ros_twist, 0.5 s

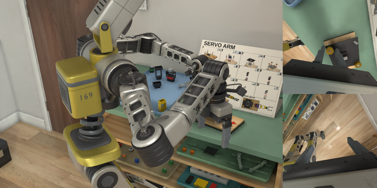R 220 -409 249, 0 0 -100, 0 -100 0, 110. L 457 3 73, 0 0 -100, 98 -18 0, 32. Base. Camera -348 -1146 876, 37 81 -46, 89 -44 -6

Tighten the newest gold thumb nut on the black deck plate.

right_twist: {linear: {x: 0.000, y: 0.000, z: 0.000}, angular: {x: 0.00, y: 0.00, z: 0.00}}
right_gripper: {position: 0.110}
left_twist: {linear: {x: 0.000, y: 0.000, z: -0.002}, angular: {x: 0.00, y: 0.00, z: 0.03}}
left_gripper: {position: 0.017}
cmd_vel: {linear: {x: 0.000, y: 0.000}, angular: {z: 0.000}}
